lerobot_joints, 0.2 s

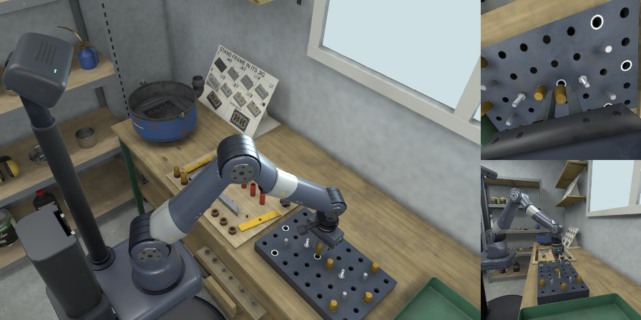R joints 30 48 75 0 58 -31, 507 -260 97, 0 0 -100, -1 100 0, 23. Torso joints 463. Base. Camera -157 -660 1169, 46 56 -68, 78 -63 1
{"j1.pos": 30.3, "j2.pos": 47.6, "j3.pos": 74.8, "j4.pos": 0.1, "j5.pos": 57.7, "j6.pos": -30.7, "grip.pos": 21, "t1.pos": 463.4, "forward.pos": 0.0, "left.pos": 0.0, "turn_left.pos": 0.0}

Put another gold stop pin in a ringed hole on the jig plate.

{"j1.pos": 30.2, "j2.pos": 48.0, "j3.pos": 74.8, "j4.pos": 0.0, "j5.pos": 57.2, "j6.pos": -30.6, "grip.pos": 0, "t1.pos": 463.6, "forward.pos": 0.0, "left.pos": -0.1, "turn_left.pos": 0.0}
